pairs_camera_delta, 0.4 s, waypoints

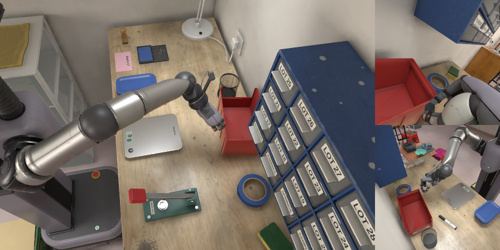R 112 -3 906, 34 37 86, 51 70 -50, 6, tips 13 25 105, 13 50 106, 6 37 56, -8 35 51. Camera 909, 3 -54 -84

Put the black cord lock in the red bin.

position x=+44 y=-9 z=+11 rotation rx=-8.8 ry=-20.0 rz=-19.2 grip=-6 thumb thumb_x=+1 thumb_y=+5 thumb_z=-1 index index_x=+1 index_y=-5 index_z=-1 middle middle_x=+0 middle_y=+0 middle_z=+0 ring ring_x=+0 ring_y=+0 ring_z=+0
